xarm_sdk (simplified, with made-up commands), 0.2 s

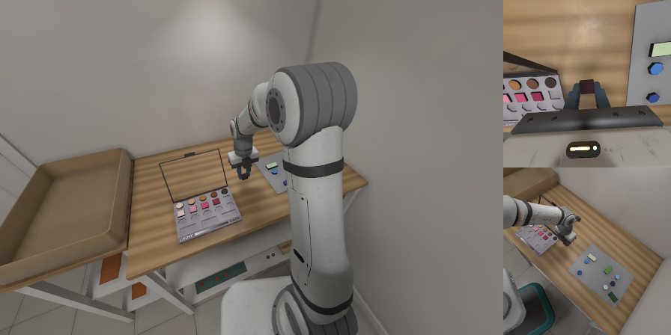R 533 124 870, 1 1 -100, 32 -95 -1, 26. Base. Camera 6 142 1408, 72 -7 -69, -9 -100 0
arm.set_servo_cartesian([532.7, 124.5, 869.6, -179.7, -0.4, 18.9])
arm.set_gripper_position(202)
base.move(0.0, 0.0, 0.0)

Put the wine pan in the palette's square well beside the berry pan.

arm.set_servo_cartesian([494.5, 165.3, 865.4, -179.7, -0.4, 17.9])
arm.set_gripper_position(165)
